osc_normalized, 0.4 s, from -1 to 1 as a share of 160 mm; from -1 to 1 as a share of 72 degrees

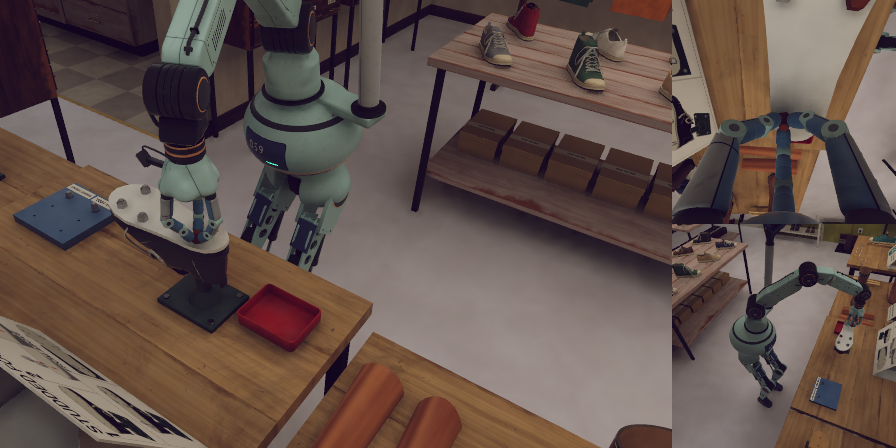R 523 302 980, -1 1 -100, -95 31 1, 9, tips 0 -12 147, 11 7 146, -11 6 147. Base. Camera 946 901 1561, -64 -47 -61, -63 77 6

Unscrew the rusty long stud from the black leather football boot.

[0.003, 0.003, 0.022, -0.008, 0.006, -0.509, 0.77, 0.000, -0.030, 0.003, 0.026, 0.014, 0.001, -0.025, 0.012, -0.003, 0.000, 0.000, 0.000]
